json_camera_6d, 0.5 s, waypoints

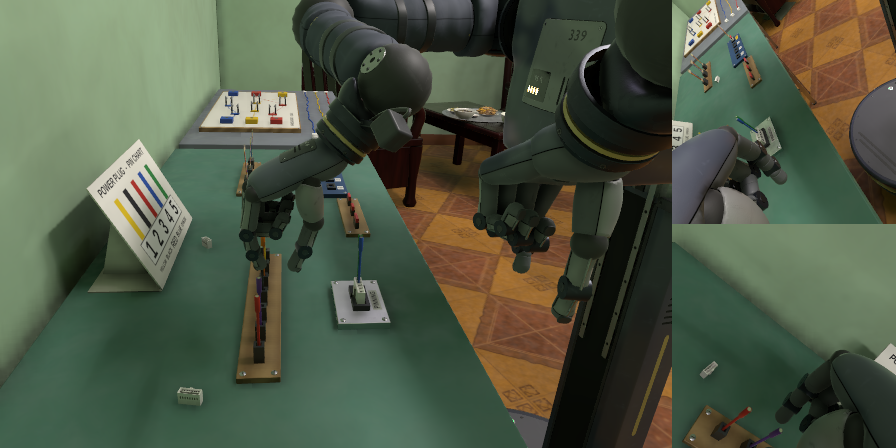R -64 38 559, -10 91 39, -99 -6 -13, 11, tips 15 28 125, 15 65 126, 7 43 74, -10 40 66, -21 39 59. L 159 42 398, -4 92 39, 10 39 -91, 35, tips 15 -12 125, 15 -81 126, 6 -43 74, -10 -40 66, -21 -39 60. Base. Camera 383, 3 -92 -39
{"right": {"position": [-0.064, 0.038, 0.559], "rotation": [0.092, 0.401, -0.911, -0.990, -0.057, -0.125], "gripper": 0.011, "thumb": [0.015, 0.028, 0.125], "index": [0.015, 0.065, 0.126], "middle": [0.007, 0.043, 0.074], "ring": [-0.010, 0.040, 0.066], "little": [-0.021, 0.039, 0.059]}, "left": {"position": [0.159, 0.042, 0.398], "rotation": [0.994, 0.000, 0.108, 0.100, 0.394, -0.914], "gripper": 0.035, "thumb": [0.015, -0.012, 0.125], "index": [0.015, -0.081, 0.126], "middle": [0.006, -0.043, 0.074], "ring": [-0.010, -0.040, 0.066], "little": [-0.021, -0.039, 0.060]}, "base": [0.000, 0.000, 0.000]}

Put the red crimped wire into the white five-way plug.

{"right": {"position": [-0.083, 0.072, 0.546], "rotation": [0.093, 0.396, -0.914, -0.990, -0.063, -0.128], "gripper": 0.012, "thumb": [0.015, 0.028, 0.125], "index": [0.015, 0.066, 0.126], "middle": [0.007, 0.043, 0.074], "ring": [-0.010, 0.040, 0.066], "little": [-0.022, 0.039, 0.058]}, "left": {"position": [0.159, 0.042, 0.399], "rotation": [0.994, -0.001, 0.108, 0.100, 0.394, -0.914], "gripper": 0.036, "thumb": [0.015, -0.012, 0.125], "index": [0.015, -0.082, 0.126], "middle": [0.006, -0.043, 0.074], "ring": [-0.010, -0.040, 0.066], "little": [-0.022, -0.039, 0.060]}, "base": [0.000, 0.000, 0.000]}
